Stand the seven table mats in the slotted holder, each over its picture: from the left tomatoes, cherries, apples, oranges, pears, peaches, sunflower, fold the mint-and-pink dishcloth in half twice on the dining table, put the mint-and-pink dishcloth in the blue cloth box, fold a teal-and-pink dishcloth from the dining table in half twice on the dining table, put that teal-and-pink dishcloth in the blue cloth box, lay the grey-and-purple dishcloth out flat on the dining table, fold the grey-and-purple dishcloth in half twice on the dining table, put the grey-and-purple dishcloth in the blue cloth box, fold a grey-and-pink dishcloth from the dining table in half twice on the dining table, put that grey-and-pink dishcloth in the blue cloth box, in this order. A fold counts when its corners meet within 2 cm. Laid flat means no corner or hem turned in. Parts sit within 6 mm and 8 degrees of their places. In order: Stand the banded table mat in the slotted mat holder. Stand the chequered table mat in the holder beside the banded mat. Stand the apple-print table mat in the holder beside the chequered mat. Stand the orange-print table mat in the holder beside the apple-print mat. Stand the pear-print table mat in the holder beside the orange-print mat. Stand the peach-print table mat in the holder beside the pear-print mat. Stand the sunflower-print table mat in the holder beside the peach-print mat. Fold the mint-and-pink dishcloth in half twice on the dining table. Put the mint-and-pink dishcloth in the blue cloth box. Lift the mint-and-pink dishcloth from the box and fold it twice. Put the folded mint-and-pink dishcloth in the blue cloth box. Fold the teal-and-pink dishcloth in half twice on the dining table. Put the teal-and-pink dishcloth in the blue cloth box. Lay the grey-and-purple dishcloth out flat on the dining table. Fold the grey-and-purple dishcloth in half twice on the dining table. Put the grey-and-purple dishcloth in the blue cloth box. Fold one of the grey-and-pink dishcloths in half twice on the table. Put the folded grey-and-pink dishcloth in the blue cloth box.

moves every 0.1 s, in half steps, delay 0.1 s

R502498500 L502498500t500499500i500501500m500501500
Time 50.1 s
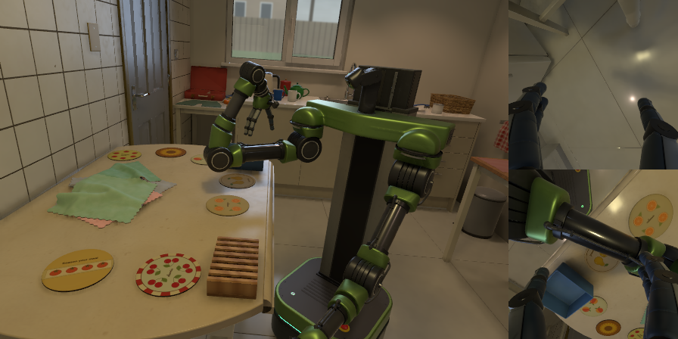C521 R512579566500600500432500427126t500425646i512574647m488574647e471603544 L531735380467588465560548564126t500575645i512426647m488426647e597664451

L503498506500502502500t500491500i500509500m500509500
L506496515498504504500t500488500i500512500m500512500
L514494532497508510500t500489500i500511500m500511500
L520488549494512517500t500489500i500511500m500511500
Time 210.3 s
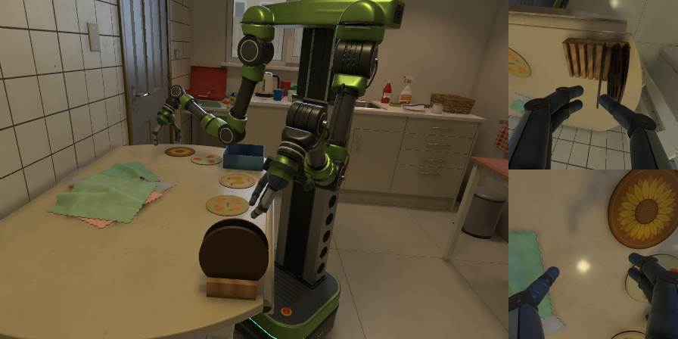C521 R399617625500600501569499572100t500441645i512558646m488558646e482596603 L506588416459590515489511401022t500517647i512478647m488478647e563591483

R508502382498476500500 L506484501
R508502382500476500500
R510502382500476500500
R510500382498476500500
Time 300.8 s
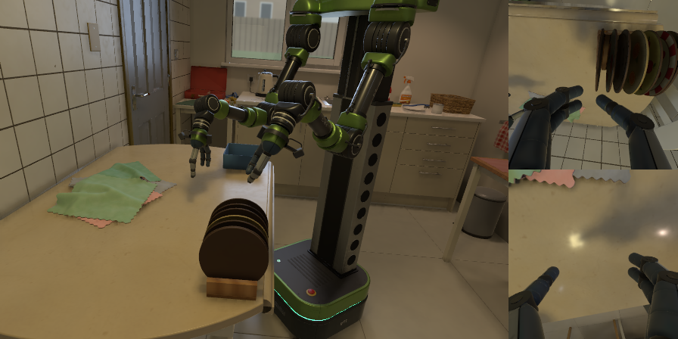C521 R455610528500600500523500597101t500441646i512558646m488559647e522569603 L503579442459591511488507401018t500513645i512477647m488477646e581569507

hold
hold
hold
B501501498
B504506491
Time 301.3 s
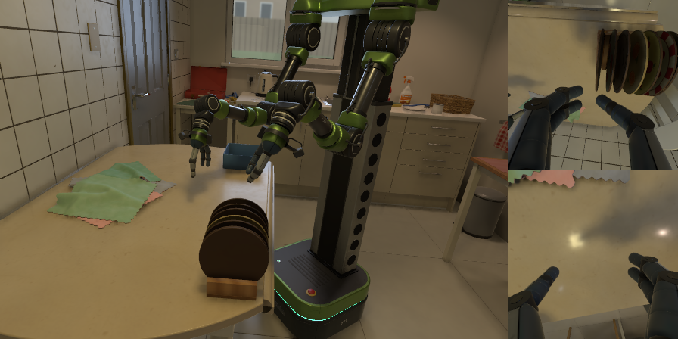C521 R455610528500600500523500597101t500441646i512558646m488559647e522569603 L503579441459591511488507401018t500513645i512477647m488477646e581569507

B510515479
B517526465
B524535452
B530542442
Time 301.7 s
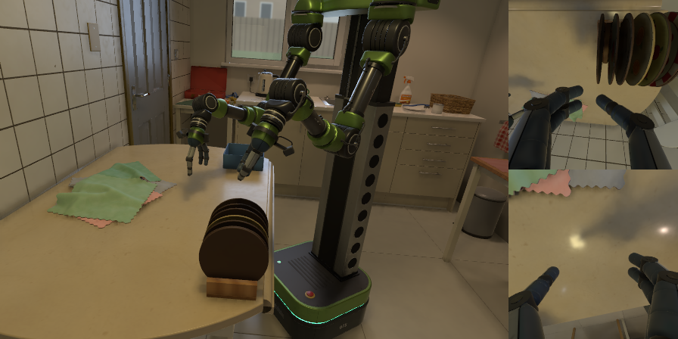C521 R448610531500600500533500595101t500441646i512558646m488559647e522569599 L488578441460591514479506402018t500513645i512477647m488477646e572569498

B535547433
B538551427
B540553423
B540553422
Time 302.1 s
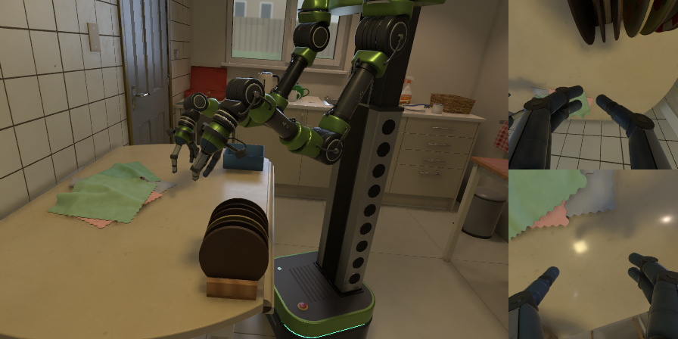C521 R436610536500600500549500587101t500441646i512558646m488559647e520569589 L459579440463590522462507408018t500513645i512477647m488477646e548569480

B539552424
B537549429
B533545436
B528539444
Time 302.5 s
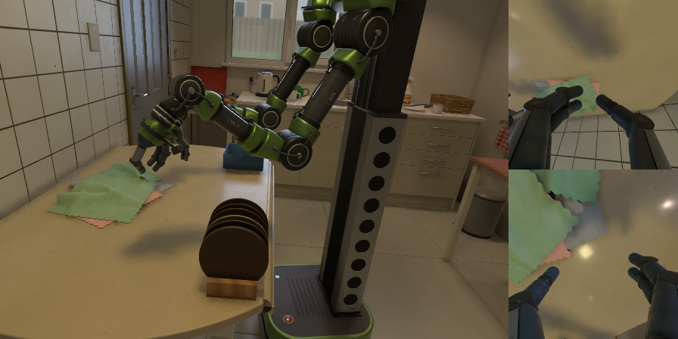C521 R423610547500600500566500575101t500441646i512558646m488559647e517569581 L425579448469591529443507418018t500513645i512477647m488477646e522569468

B522532455
B515523468
B508513482
hold
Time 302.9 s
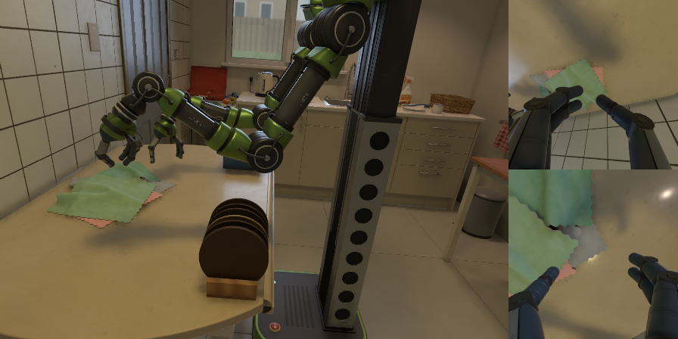C521 R417610554500600500575500566101t500441646i512558646m488559647e515569577 L406579455473591533433507426018t500513645i512477647m488477646e509569464

hold
hold
hold
hold
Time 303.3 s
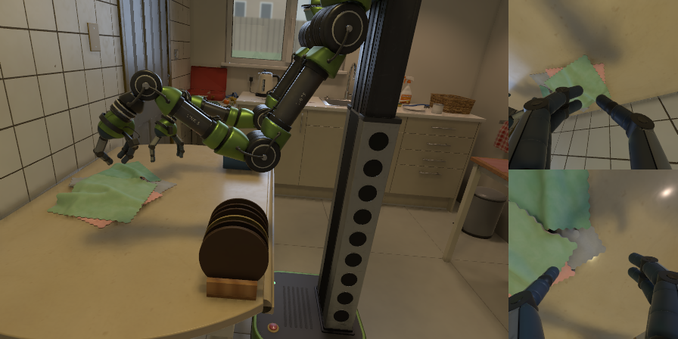C521 R418610555500600500575500566101t500441646i512558646m488559647e515569577 L407578456473591532433506426018t500513645i512477647m488477646e508569464

hold
hold
L503498506502498500500
L501498510506496503500
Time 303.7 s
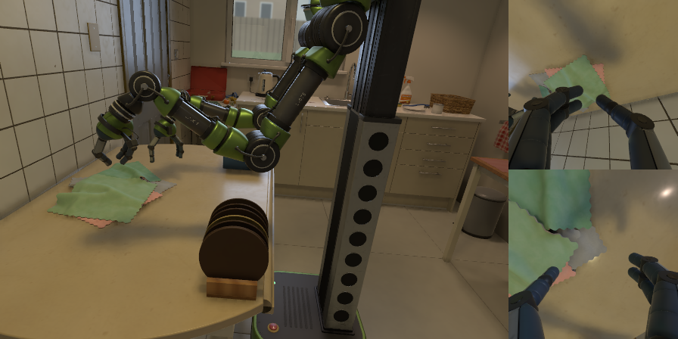C521 R417610554500600500575500566101t500441646i512558646m488559647e515569577 L407579455473591533433507426018t500513645i512477647m488477646e508569464

L496500516512492503500
L492502519516488504500
L489504523519484506500
L487504527523482507500
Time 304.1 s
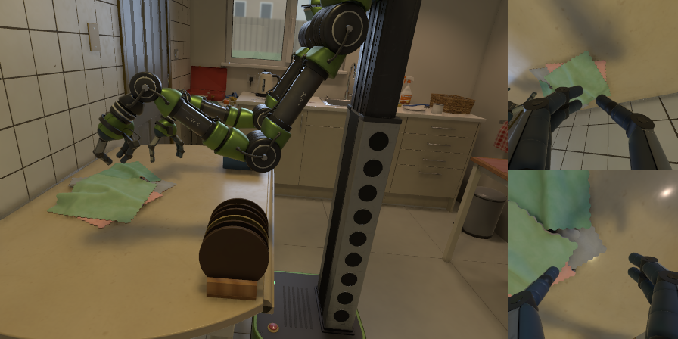C521 R417610554500600500575500566101t500441646i512558646m488559647e515569577 L406579458469588537437511423018t500513645i512477647m488477646e509570465

L484504532527478507500
L482504534531474508500
L482504536537470509500
L479504538541468509500
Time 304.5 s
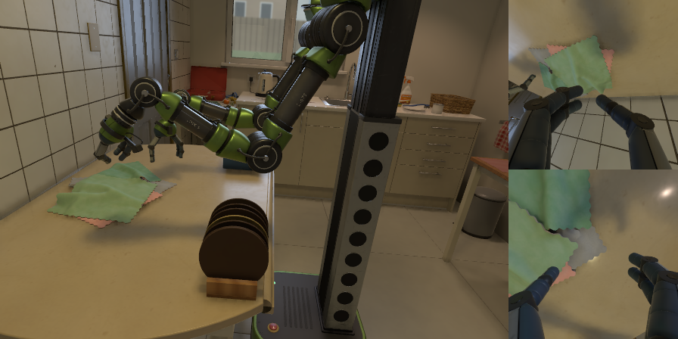C521 R417610554500600500575500566101t500441646i512558646m488559647e515569577 L402580464460579546447521418018t500513645i512477647m488477646e511571465

L477502540545466510500
L473502537547462508500
L474500535552458506500
L472502531556454507500
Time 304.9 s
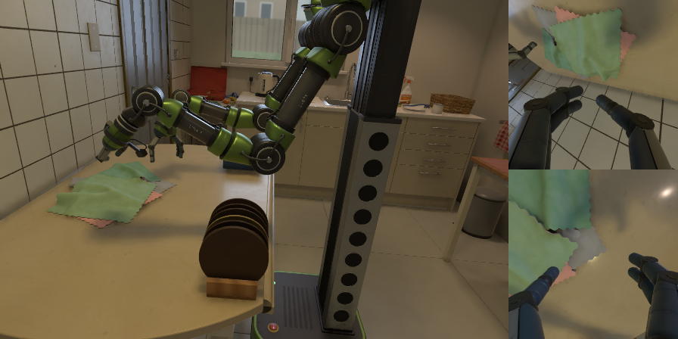C521 R417610554500600500575500566101t500441646i512558646m488559647e515569577 L397581470446563555463542417018t500513645i512477647m488477646e513572466

L475502527558452505500
L473502521562450506500
L476504515564448504500
L477508509566444502500
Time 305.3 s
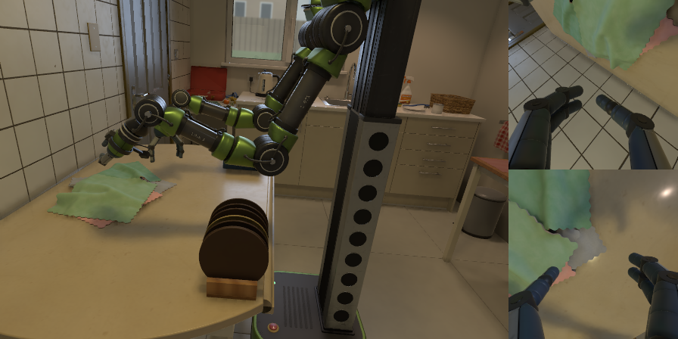C521 R417610554500600500575500566101t500441646i512558646m488559647e515569577 L391581475426539555487572432018t500513645i512477647m488477646e517574468

L480510502569442498500
L484516496571440497500
L489524489573438495500
L494530481575436493500
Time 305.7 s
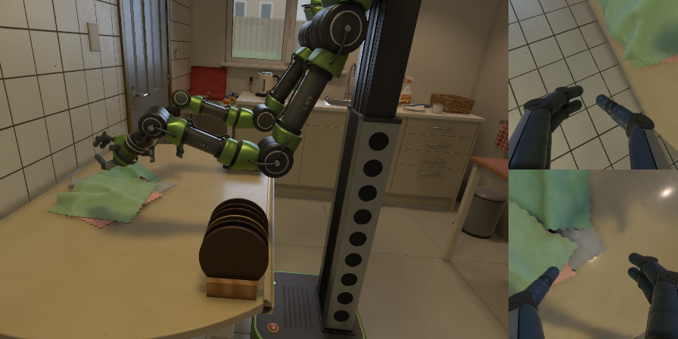C521 R417610554500600500575500566101t500441646i512558646m488559647e515569577 L388583475411522540505592461018t500513645i512477647m488477646e520575469

L499536474576434489500
L504542470576434487500
L508546467575434483500
L512552465575432481500
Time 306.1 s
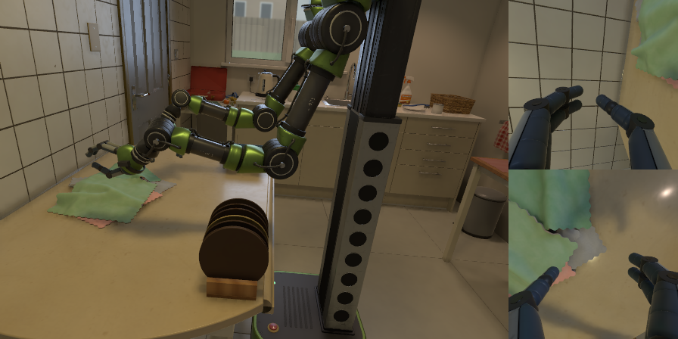C521 R417610554500600500575500566101t500441646i512558646m488559647e515569577 L387589469402516512517598509018t500513645i512477647m488477646e524576470

L514554465573432479500
L516552468572432474500
L520550468570434472500
L521548472568436470500
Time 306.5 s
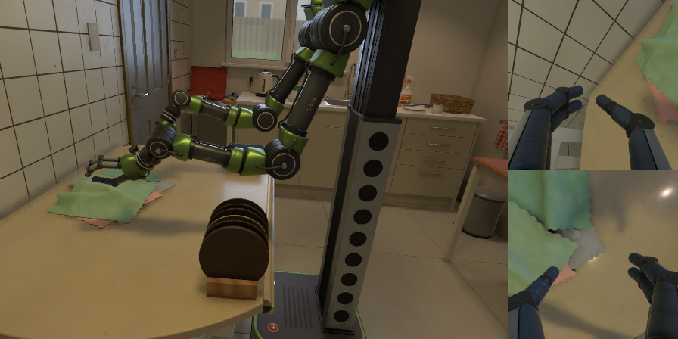C521 R417610554500600500575500566101t500441646i512558646m488559647e515569577 L389599463407531482516581556018t500513645i512477647m488477646e524576470

L523544477566436470500
L524540483562438467500
L527532491561440465500
L529526497559442465500
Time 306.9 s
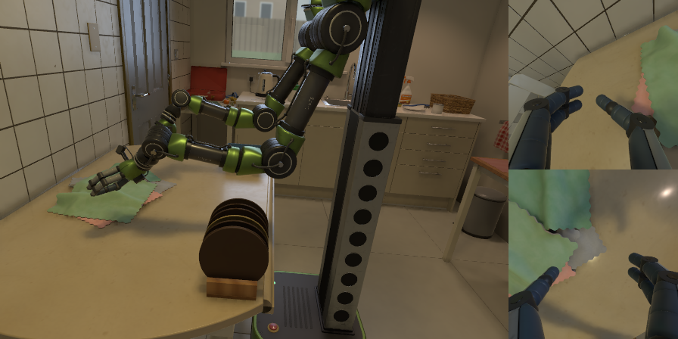C521 R417610554500600500575500566101t500441646i512558646m488559647e515569577 L394608458428561467499547588018t500513645i512477647m488477646e520575469

L532522504555444464500
L531516510550446466500
L533510514547450465500
L530504518544454467500
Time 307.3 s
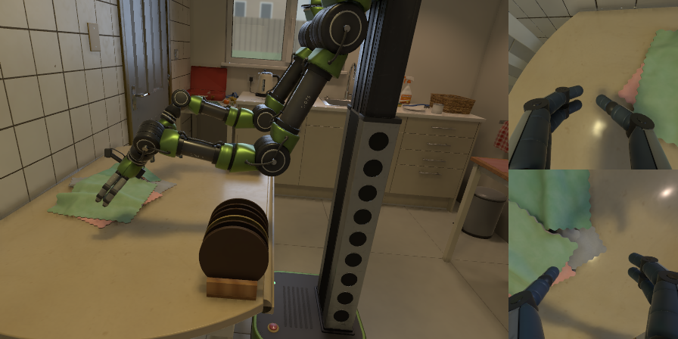C521 R417610554500600500575500566101t500441646i512558646m488559647e515569577 L399612460454583470475521595018t500513645i512477647m488477646e515573469

L530500520540456469500
L530496522536460470500
L528494521532462470500
L525492523530466471500
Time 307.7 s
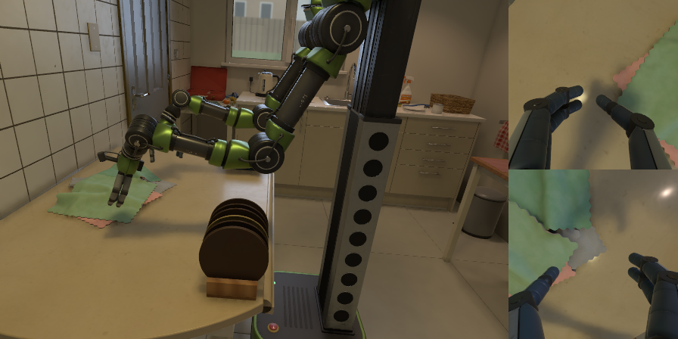C521 R417610554500600500575500566101t500441646i512558646m488559647e515569577 L404612463474594480457507590018t500513645i512477647m488477646e511571468

L521490523527470475500
L520490521523474479500
L518488518520478482500
L516488516516480484500
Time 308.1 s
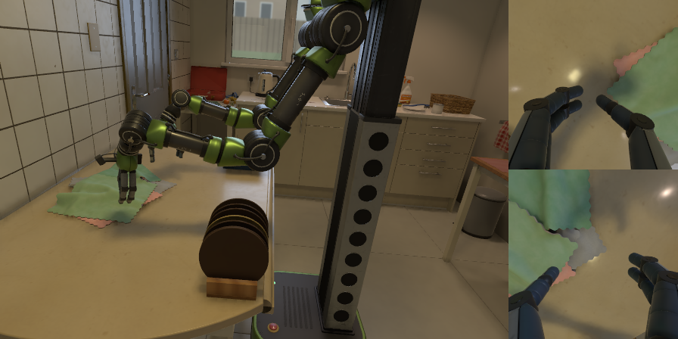C521 R417610554500600500575500566101t500441646i512558646m488559647e515569577 L408611467492599493441501581018t500513645i512477647m488477646e508569467

L512490514514484488500
L511492511509488489500
hold
L505496505502496496500
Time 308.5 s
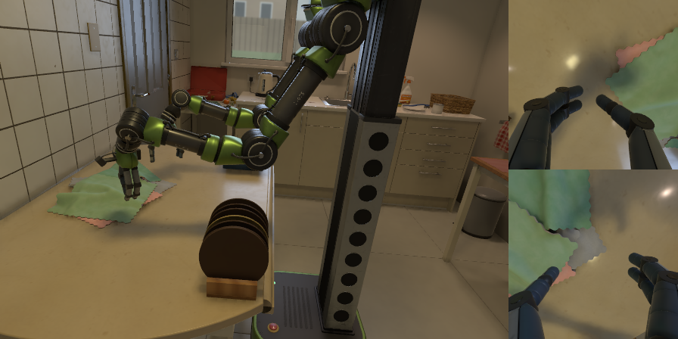C521 R417610554500600500575500566101t500441646i512558646m488559647e515569577 L410610469499600499435500576018t500513645i512477647m488477646e507569467

hold
hold
hold
R500502500t500505500i500494500m500495500 L500502504t500511500m500501500
R498506498t500512500i500487500m500488500 L495508505502500502500t500519500i500492500m500492500
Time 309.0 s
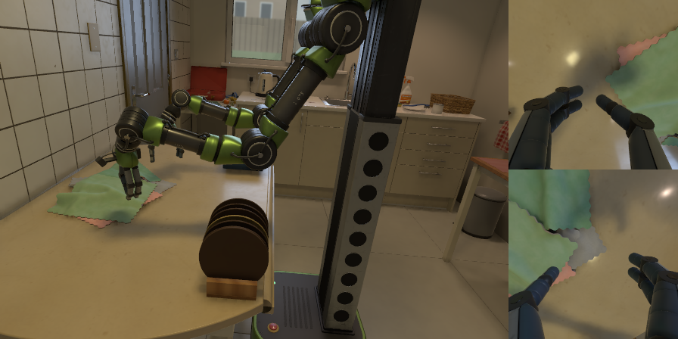C521 R417610554500600500575500566099t500442646i512557646m488558647e515569577 L410610469500600500434500575020t500515645i512477647m488477646e507569467

R493512493498500502500t500512500i500487500 L490516513t500520500i500490500m500490500
R487516490t500512500i500487500m500488500 L486524518504500502500
R481520488t500512500i500488500m500488500 L481530524504498502500
R479522487498500504500t500512500i500488500m500488500 L481534524503498504500
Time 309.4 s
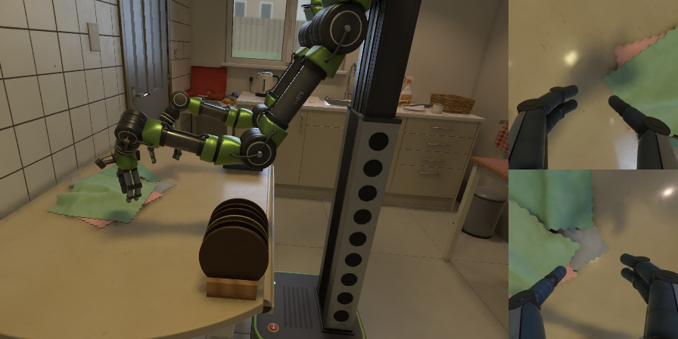C521 R415612553500600499575501566072t500455646i512543646m488545647e514568576 L408613472499600501434499575048t500533645i512468647m488468646e505568467

R480522485t500505500i500495500m500490500 L479534524503498504500
R482524486498500504500t500505500i500495500m500495500 L481534524503498504500
R482522486498500504500t500504500 L481534526503498504500
R482522486498500504500t500514497i500490498m500492498 L481534526503498504500
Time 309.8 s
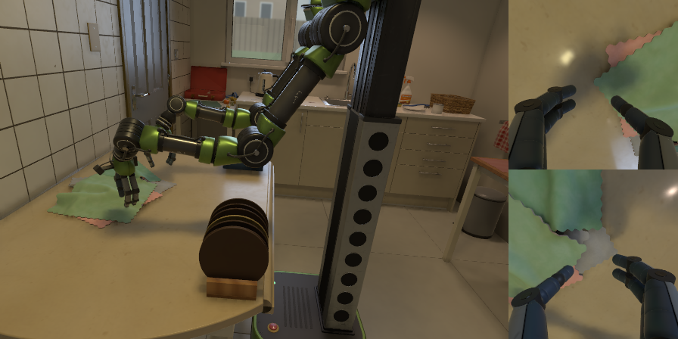C521 R411617550498600498575503566054t500464646i512535646m488535647e511567575 L404619476497600503433496574050t500534645i512467647m488467646e504567468

R480522485498500504500t500505499i500497500m500495499 L479534526503498504500
R482524486498500504500t500498500i500501500m500500501 L479532526503498504500
R482524486i500504501m500503501 L481534526503500504500
R482522486498500504500 L481534526503500504500
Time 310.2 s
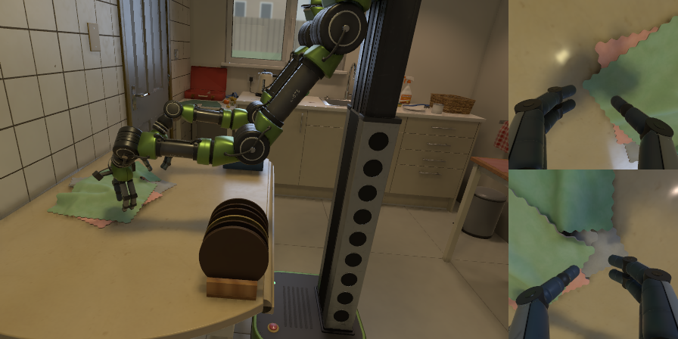C521 R407621547496600497575505566047t500468645i512532646m488532647e508565574 L400626481495600506432493573050t500534645i512467647m488467646e501565470

R482522486 L483532522503500504500
R482524486496500503500 L486530518503498504500
R481522488 L492526513
R483520488 L495522507
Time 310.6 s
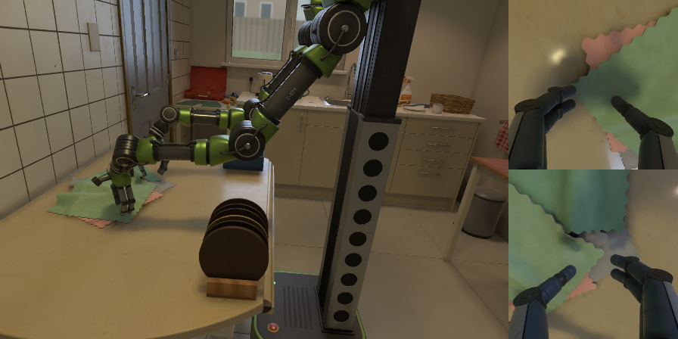C521 R403626545495600495575507566050t500466645i512533646m488533647e505562573 L397632484493599508432490573050t500534645i512467647m488467646e498563470

R487516490 L498518504
R491510493500500502500 L502516502
L502514502
L504512502
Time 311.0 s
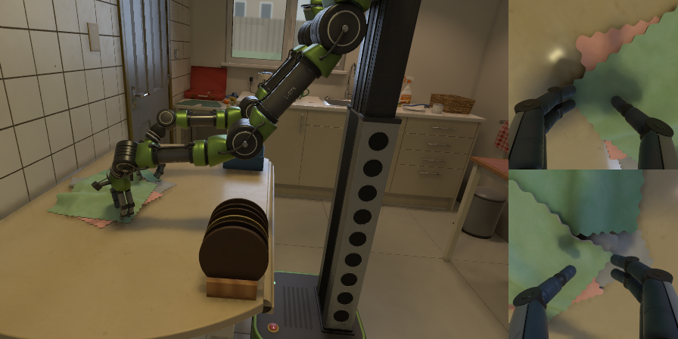C521 R401628544494600495575508566050t500466645i512533646m488533647e502560572 L396635484493599508432489573050t500534645i512467647m488467646e497562470

L502510502
L502506500
L502504500
hold
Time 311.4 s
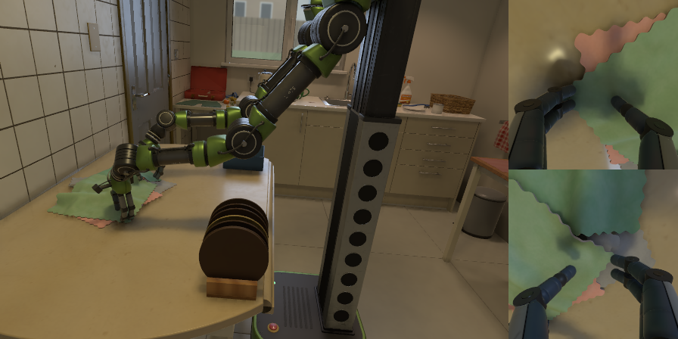C521 R401628543494600495575508566050t500466645i512533646m488533647e502560572 L396637485493599508432489573050t500534645i512467647m488467646e496562470

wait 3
Lt500499500
hold
hold
L502500500t500492500i500508500m500508500
Lt500488500i500512500m500512500
Lt500488500i500512500m500512500
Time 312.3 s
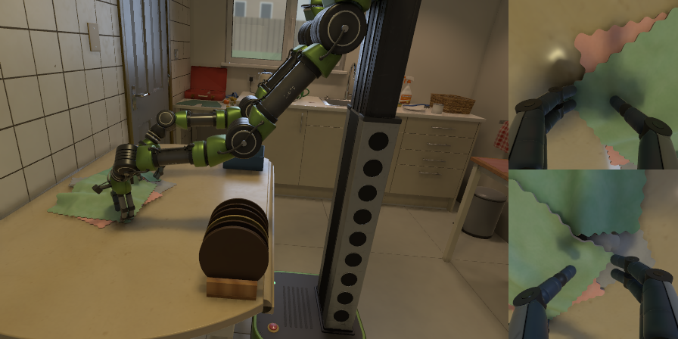C521 R401628543494600495575508566050t500466645i512533646m488533647e502560572 L396637485493599508432489573039t500529646i512473647m488473646e496562470

R502498502 Lt500494498i500505499m500504499
L504500500t500481493i500514495m500513496
Lt500470486i500522491m500522492
Lt500471486i500523491m500523491
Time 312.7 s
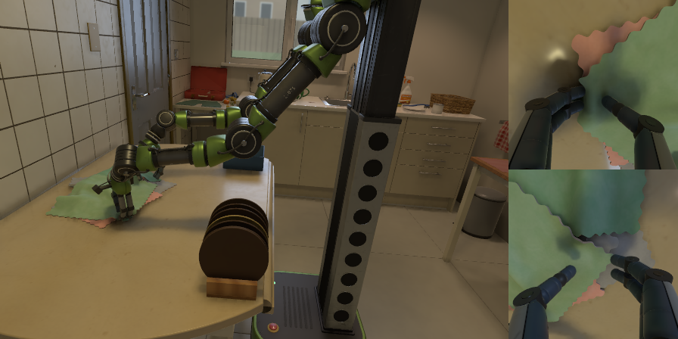C521 R401628544494600495575508566050t500466645i512533646m488533647e502560573 L396638485493599508432489573004t500510640i512488643m488487643e497562470

Lt500483492i500515495m500515495
Lt500491497i500510498m500508498
Lt500496500i500505500m500504500
Lt500500502i500501501m500500501
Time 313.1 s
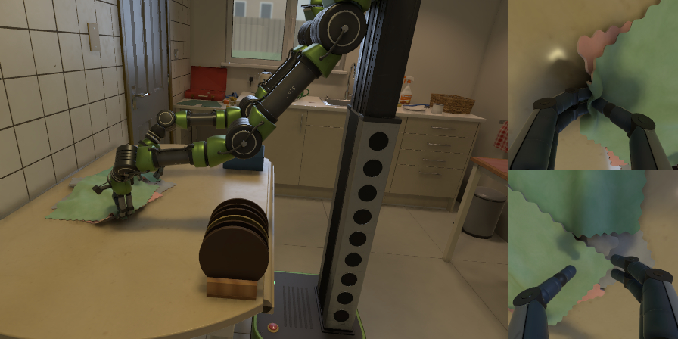C521 R401628544494600495575508566050t500466645i512533646m488533647e502560573 L396637485493599508432489573000t500506640i512491644m488491643e497562470

Lt500502503i500500501m500499501
Lt500503503i500499501m500498501
Lt500504503
Li500499501m500498502
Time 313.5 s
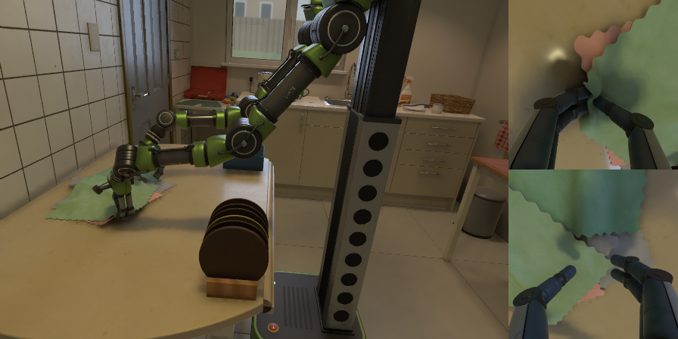C521 R401628544494600495575508566050t500466645i512533646m488533647e502560573 L396637484493599508432489573002t500509643i512490645m488490644e497562470

Lt500503502
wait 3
L504496502
L504494502
L508488503
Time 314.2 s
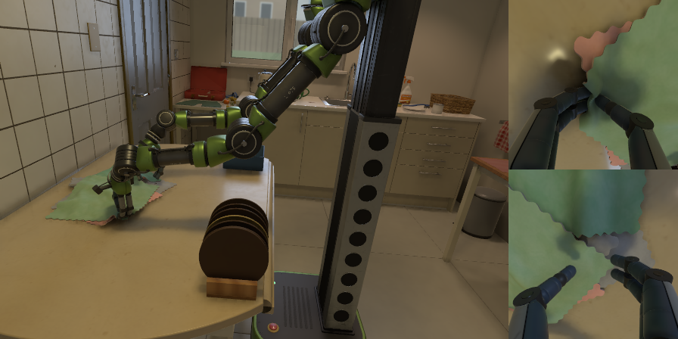C521 R401628544494600495575508566050t500466645i512533646m488533647e502560573 L396637485493599508432489573005t500511645i512489646m488488646e497562470

L510484503
L512480503t500501500
L511478505
L511476505
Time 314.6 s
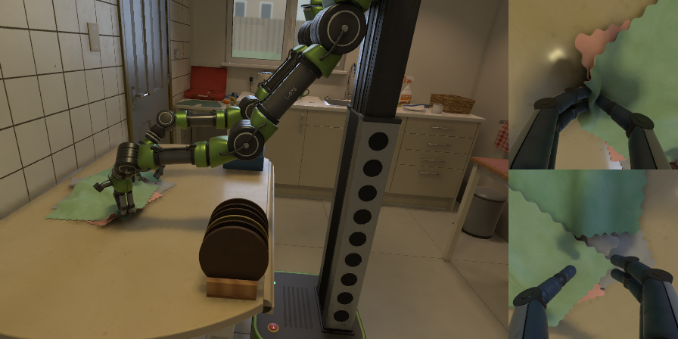C521 R401628544494600495575508566050t500466645i512533646m488533647e502560573 L398635485493599508432489573006t500512645i512489646m488488646e499564471

L513478506
R502498500 L513478506
L511478505
L509482505
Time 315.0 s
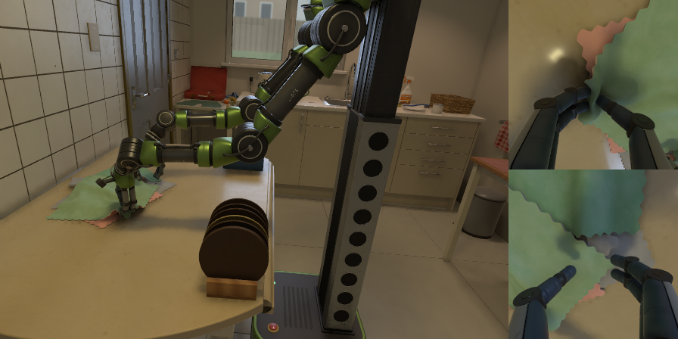C521 R401628544494600495575508566050t500466645i512533646m488533647e502560572 L399631486492599508432489573007t500512645i512489646m488488646e502566471

L508488503
hold
hold
hold
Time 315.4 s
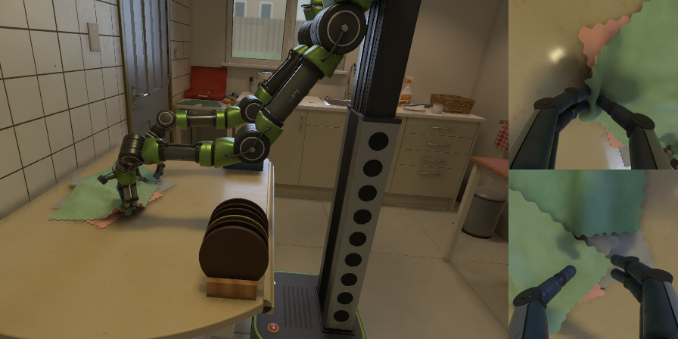C521 R401628544494600495575508566050t500466645i512533646m488533647e502560572 L400630486493599508432489573007t500512645i512489646m488488646e503566471

R502500498
R502502496
R503506494498500502500
R503512490
R503516488
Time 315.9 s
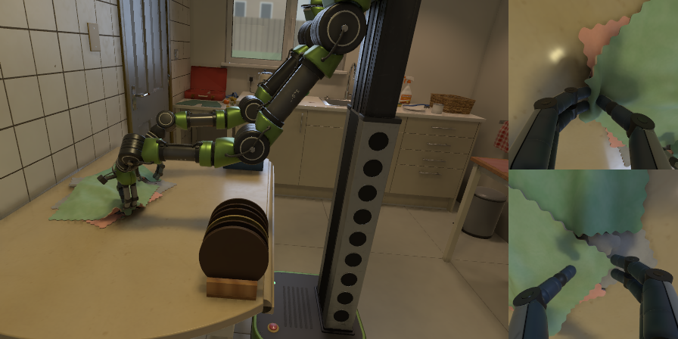C521 R401630542493600494575509566050t500466645i512533646m488533647e502560572 L400630486493599508432489573007t500512645i512489646m488488646e503566471

R502518486
R502516486
R502518486
R503516488
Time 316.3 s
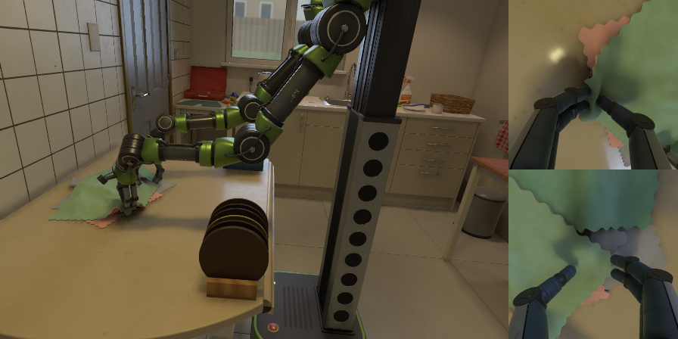C521 R401633540493600494575509566050t500466645i512533646m488533647e501559571 L400630486493599508432489573007t500512645i512489646m488488646e503566471

R503516488
R503512492
R501508494
R502506498
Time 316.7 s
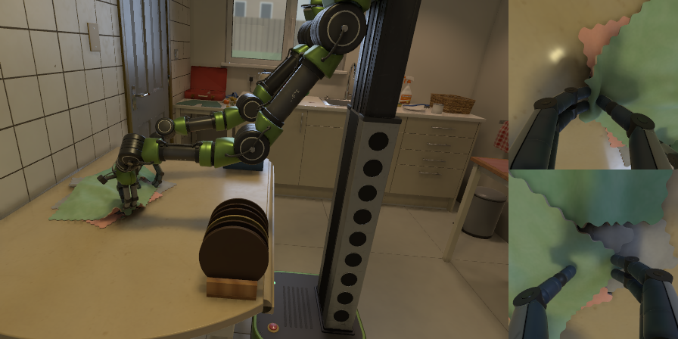C521 R401635538493600494575509566050t500466645i512533646m488533647e500558570 L400630486493599508432489573007t500512645i512489646m488488646e503566471

R502504498
R504504500
hold
R504502500t500499501
hold
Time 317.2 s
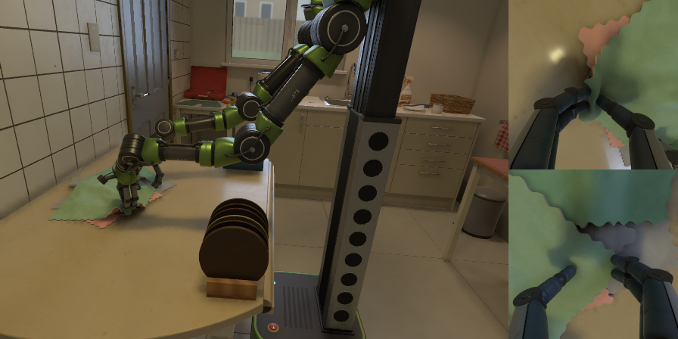C521 R401636538493600494575509566049t500466646i512533646m488533647e499557570 L400630486493599508432489573007t500512645i512489646m488488646e503566471

hold
R508500503t500505500i500495500m500495500 L505498505t500499500i500501500
R509500505 L511498511t500495498i500504499m500504499
R513502508t500506500m500495500 L514498514t500491497i500507498m500507498
R513502510t500506500i500495500m500495500 L516498516t500489495i500508497m500509497
R513502510t500506500i500495500m500495500 L514498514i500507497m500507497
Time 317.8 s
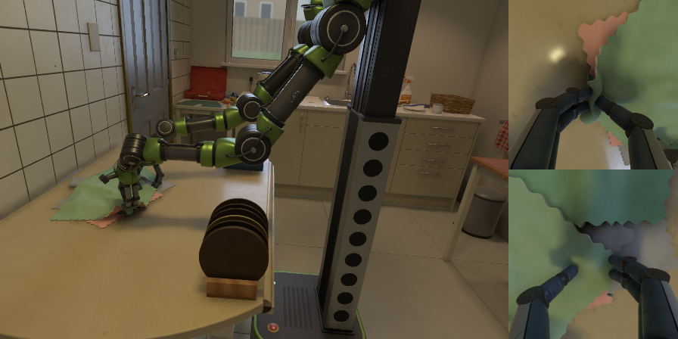C521 R402636539493600494575509566041t500470646i512529646m488528647e501559570 L401629488493599508432489573000t500508643i512492645m488492645e504567472

R513502512t500506499i500495500m500495500 L514498516t500492496i500507497
R515502512t500507499i500496500m500495500 L514498516t500492497
R515502512i500496500m500495500 L514498516
R515502512t500505500i500496500m500495500 L514498516
